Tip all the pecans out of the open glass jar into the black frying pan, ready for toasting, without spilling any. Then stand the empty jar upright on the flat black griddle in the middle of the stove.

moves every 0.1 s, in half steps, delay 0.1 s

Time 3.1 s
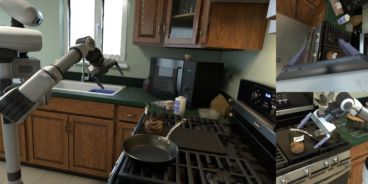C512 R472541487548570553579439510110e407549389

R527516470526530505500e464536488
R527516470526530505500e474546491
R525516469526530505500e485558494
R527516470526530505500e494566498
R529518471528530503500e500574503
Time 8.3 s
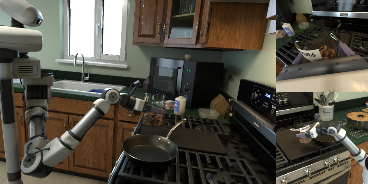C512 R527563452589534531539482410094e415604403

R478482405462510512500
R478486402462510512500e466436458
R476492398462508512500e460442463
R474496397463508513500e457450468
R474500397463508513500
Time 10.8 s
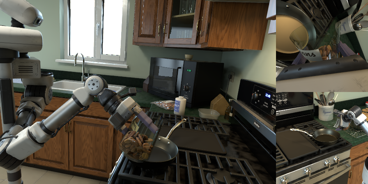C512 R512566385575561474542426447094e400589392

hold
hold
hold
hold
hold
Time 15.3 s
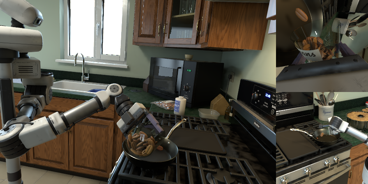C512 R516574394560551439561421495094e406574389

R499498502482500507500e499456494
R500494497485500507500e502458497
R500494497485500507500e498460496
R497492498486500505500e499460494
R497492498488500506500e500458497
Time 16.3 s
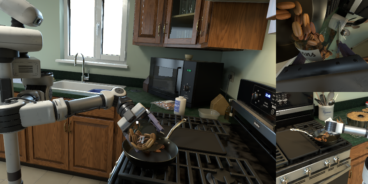C512 R516572392556541428569429513094e406556388

R498492499486500505500e505470504
R498490499489500504500e504462505
R498490499489500504500e505462506
R498488499488500506500e504468505
R500484500488500506500e506478505
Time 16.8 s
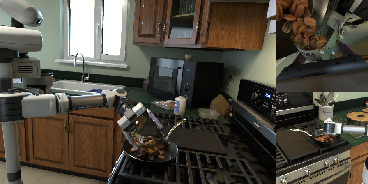C512 R515570392554535424572434520094e407547389

R499474502489500504500e504474505
R499464502490500503500e505476506
R499460502490500503500e507476508
R502464501490500503500e505478506
R502478501493500502500e504482505
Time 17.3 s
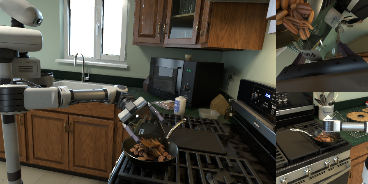C512 R515562392553530421574438526094e408541391

hold
hold
hold
R501496506508500496500
R502492514518500493500
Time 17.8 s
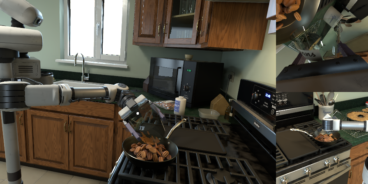C512 R516561393553531421574438525094e408541391

R505490524528500489500
R509488532533500485500
R512490541535500483500
R513492547535500483500
R514494552536500484500
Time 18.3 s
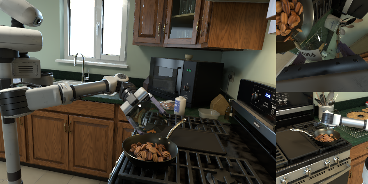C512 R518559401557545432566425505094e410546391

R514496555536500484500
R516498559536498484500
R517500562535498483500
R518502563535500483500
R517504565536500484500
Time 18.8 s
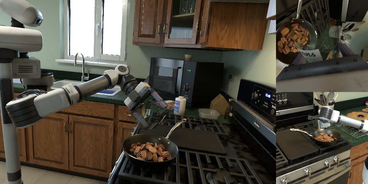C512 R522559417565557449555419479094e417554392

R518504563536500484500
R518506563536500484500
R518506563535500483500
R517506562535498483500e525550513
R517508562536498484500
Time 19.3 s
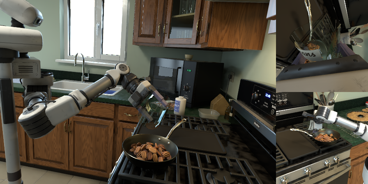C512 R526560431572561467545423455094e423561394

R516510559536500484500
R516510556536500484500
R514510552535500483500
R515510551535500483500
R514512548536500484500
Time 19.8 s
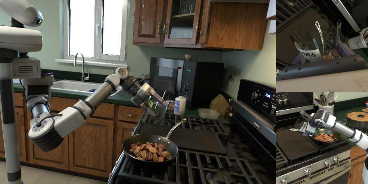C512 R530563447581558489534438430094e428577399

R512512544536500484500
R509512542537500483500
R509514539536500482500
R510514534535500483500
R509514532536498484500
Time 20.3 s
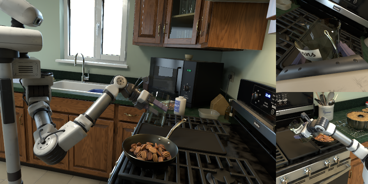C512 R533567458588547506527460413094e428594405

R508514526536500484500
R506516522536500484500
R506516522535500483500
R504516518535500483500
R504520515535500483500
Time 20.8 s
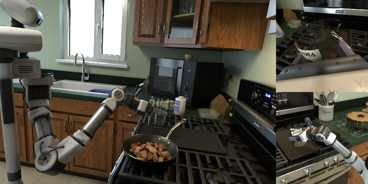C512 R534571464593530519524487404094e423613414

R502526511528500489500
R501532508518500493500
R500528503508500496500
R500522500
R499512502
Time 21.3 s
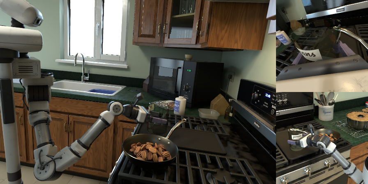C512 R535578466595521523523500403094e417624422

R499504502
hold
R500502500500500500500
R500504500500500500516
hold
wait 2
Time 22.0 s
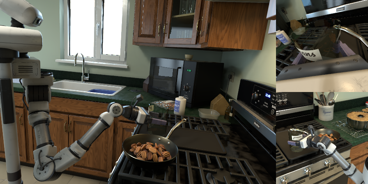C512 R535579466595521523523500403108e417625422

hold
R500498500
R496498499
R475494494
R448486489e467508491
R423470483e460504483
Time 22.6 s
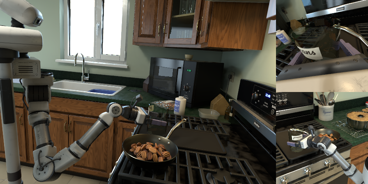C512 R531578465595521523523500403110e414626421

R411454479e461498476
R411438479e472482467
R421428482
R439432488
R460446493
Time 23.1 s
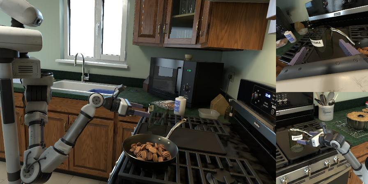C512 R510564460595521523523500403110e408621413

R482470497
hold
R500498500
R500500500
hold
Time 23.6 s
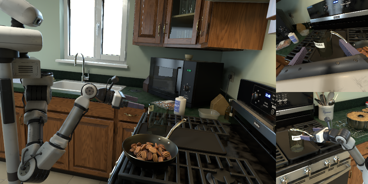C512 R507558459595521523523500403110e409618411

hold
R500500500
hold
hold
hold
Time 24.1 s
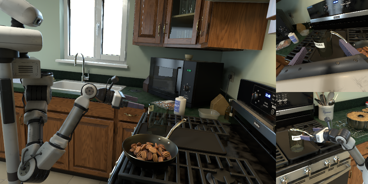C512 R507559459595521523523500403110e409618411

hold
hold
hold
hold
hold
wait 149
done
